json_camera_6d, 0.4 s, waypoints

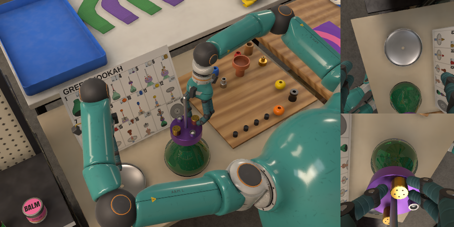R 81 10 1326, -9 77 63, 77 45 -45, 28, tips 0 -23 146, 12 22 147, -12 23 147. L -177 98 1185, 5 64 77, -31 -72 62, 126, tips 0 75 145, 12 -74 147, -12 -74 147. Base. Camera 1231, -5 -64 -76
{"right": {"position": [0.081, 0.010, 1.326], "rotation": [0.629, -0.446, 0.637, 0.772, 0.452, -0.447], "gripper": 0.028, "thumb": [0.000, -0.023, 0.146], "index": [0.012, 0.022, 0.147], "middle": [-0.012, 0.023, 0.147]}, "left": {"position": [-0.177, 0.098, 1.185], "rotation": [-0.950, 0.265, -0.164, -0.308, -0.719, 0.623], "gripper": 0.126, "thumb": [0.000, 0.075, 0.145], "index": [0.012, -0.074, 0.147], "middle": [-0.012, -0.074, 0.147]}, "base": [0.000, 0.000, 0.000]}

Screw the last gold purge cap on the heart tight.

{"right": {"position": [0.078, 0.011, 1.324], "rotation": [-0.068, -0.587, 0.807, 0.994, -0.106, 0.006], "gripper": 0.028, "thumb": [0.000, -0.023, 0.146], "index": [0.012, 0.022, 0.147], "middle": [-0.012, 0.022, 0.147]}, "left": {"position": [-0.177, 0.098, 1.185], "rotation": [-0.950, 0.265, -0.164, -0.308, -0.719, 0.623], "gripper": 0.126, "thumb": [0.000, 0.075, 0.145], "index": [0.012, -0.074, 0.147], "middle": [-0.012, -0.074, 0.147]}, "base": [0.000, 0.000, 0.000]}
